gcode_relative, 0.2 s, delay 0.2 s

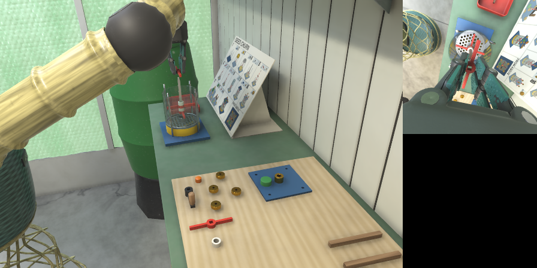R 700 127 250, 0 0 -100, 100 -10 0, 17. Base. Camera 446 -900 555, 26 84 -47, 94 -33 -6

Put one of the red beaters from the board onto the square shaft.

G91 G1 X0.0 Y0.0 Z0.0 A0.0 B0.0 C0.0 S0.0
